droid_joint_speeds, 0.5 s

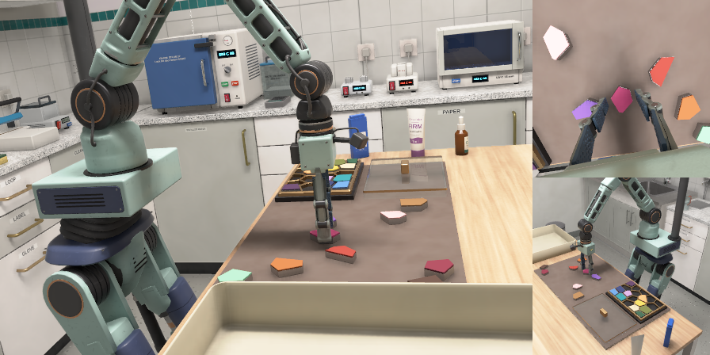R joints 5 34 -1 111 0 35 -11, 485 -47 46, 0 0 -100, 9 -100 0, 61. Torso joints 417. Base. Camera 683 -1064 447, -28 92 -27, 96 25 -12

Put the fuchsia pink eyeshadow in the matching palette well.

[0.00, -0.02, 0.00, 0.00, 0.00, 0.02, 0.00, 0.71, 0.000, 0.000, 0.000, 0.000]
